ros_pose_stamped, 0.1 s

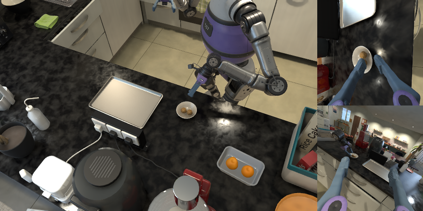R 394 -107 292, 37 92 -7, 92 -37 12, 100. L 410 365 86, 62 14 -77, -43 -76 -48, 22. Camera 735 1185 1232, -10 -57 -81, -95 30 -10
right_pose: {position: {x: 0.3935, y: -0.1072, z: 0.2925}, orientation: {x: -0.582, y: -0.443, z: -0.587, w: 0.347}}
right_gripper: {position: 0.1000}
left_pose: {position: {x: 0.4101, y: 0.3651, z: 0.0865}, orientation: {x: -0.894, y: 0.295, z: -0.288, w: 0.176}}
left_gripper: {position: 0.0224}

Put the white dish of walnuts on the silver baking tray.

right_pose: {position: {x: 0.3936, y: -0.1072, z: 0.2925}, orientation: {x: -0.582, y: -0.443, z: -0.587, w: 0.348}}
left_pose: {position: {x: 0.4143, y: 0.3677, z: 0.0755}, orientation: {x: -0.893, y: 0.301, z: -0.269, w: 0.200}}
